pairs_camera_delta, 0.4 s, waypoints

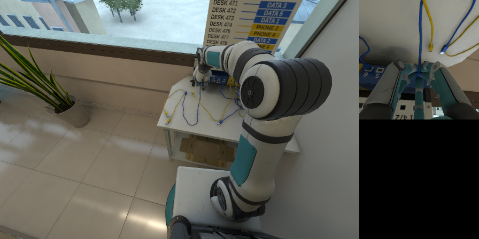R 135 -244 790, 4 18 98, -58 -79 17, 17, tips 0 -16 145, 13 -4 146, 7 9 146, -13 18 145, -13 -5 147. Base. Camera 616, 0 -58 -81

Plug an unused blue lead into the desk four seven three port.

position x=+58 y=-42 z=-39 rotation rx=+13.7 ry=+5.9 rz=+7.6 grip=-15 thumb thumb_x=+0 thumb_y=+7 thumb_z=-4 index index_x=-15 index_y=+5 index_z=-9 middle middle_x=-10 middle_y=-13 middle_z=-10 ring ring_x=+8 ring_y=-10 ring_z=-6 little little_x=+18 little_y=+7 little_z=-11 | base forward=+0 left=+0 turn_left=+0.0
